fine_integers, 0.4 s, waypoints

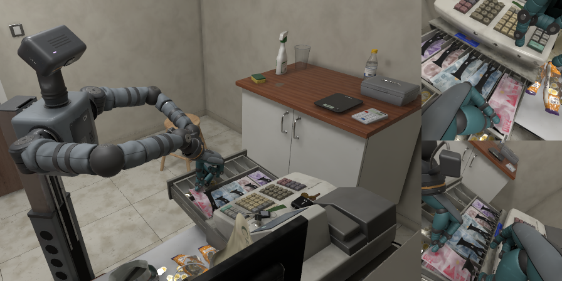R 519 44 228, 0 0 -100, 74 67 0, 30, tips 15 16 124, 15 78 126, 6 43 74, -10 40 66, -21 39 60. L 456 116 119, -31 -63 -71, -93 4 37, 0, tips 6 -45 124, 18 -43 123, 6 -46 64, -10 -43 57, -22 -41 51. Camera 696 -899 922, -15 85 -50, 99 15 -4
51862,4374,22846,12753,28689,-26,2951,1487,1594,12439,1527,7781,12558,631,4309,7427,-976,4003,6577,-2098,3861,5950,45582,11608,11879,17545,-16009,2752,0,552,-4485,12396,1808,-4308,12275,648,-4586,6378,-975,-4269,5664,-2191,-4119,5147

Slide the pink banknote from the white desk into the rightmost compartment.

51855,4377,22850,12750,28690,-14,3003,1455,1527,12469,1524,7762,12556,630,4300,7427,-981,3992,6577,-2092,3887,5878,45840,11358,11362,17957,-15956,3093,0,1560,-5785,12094,1959,-3682,12079,694,-4465,6301,-986,-4283,5707,-2191,-4218,5042
